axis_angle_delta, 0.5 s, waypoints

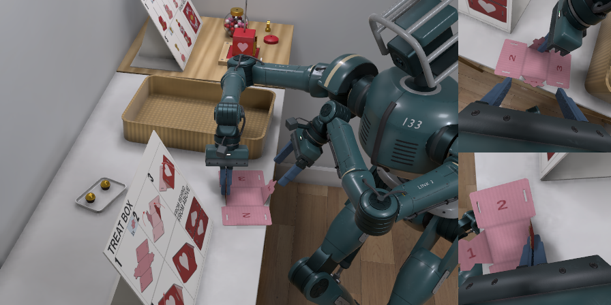R 440 -248 19, 18 24 -95, 82 -57 1, 1. L 326 -160 91, 47 -33 -82, -58 -82 0, 90. Base. Camera 1348 852 1134, -52 -63 -57, -79 62 4

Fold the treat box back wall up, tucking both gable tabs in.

right position: 0.1 -0.3 1.4; rotation: 0.84 -0.54 0.06 25.5; gripper: 0.0
left position: 2.0 5.6 0.1; rotation: -0.05 -0.01 -1.00 16.7
base: 0.0 0.0 0.0
